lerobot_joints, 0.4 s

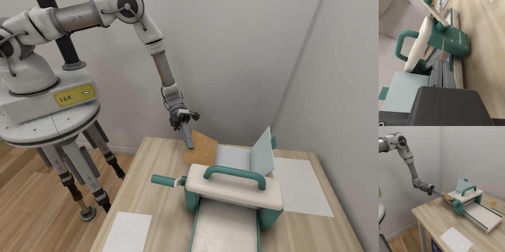R joints -66 73 -2 94 89 -75 56, 445 334 102, 91 -34 -22, -31 -26 -91, 0. Torso joints 350. Camera 782 88 550, -61 45 -65, 60 80 -1
{"j1.pos": -65.9, "j2.pos": 73.0, "j3.pos": -2.2, "j4.pos": 93.9, "j5.pos": 89.4, "j6.pos": -74.9, "j7.pos": 55.8, "grip.pos": 0, "t1.pos": 350.0}

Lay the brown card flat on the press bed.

{"j1.pos": -61.4, "j2.pos": 79.7, "j3.pos": -2.7, "j4.pos": 73.3, "j5.pos": 89.5, "j6.pos": -72.5, "j7.pos": 41.4, "grip.pos": 0, "t1.pos": 350.0}
